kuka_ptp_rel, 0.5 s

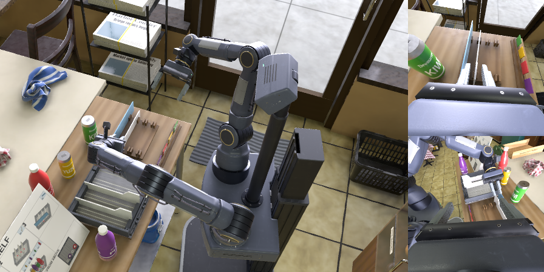R joints 40 -5 -2 105 44 89 66, 353 -296 1104, 39 80 -46, 89 -45 -3, 110. L joints -17 62 10 63 30 56 85, 539 -177 930, -16 -78 -60, -98 20 1, 26. Torso joints 454. Base. Camera 247 911 2383, -3 -62 -79, -100 -5 8

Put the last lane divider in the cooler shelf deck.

L: PTP_REL {A1 0.37, A2 1.99, A3 0.19, A4 -3.03, A5 -0.98, A6 3.61, A7 -1.51}
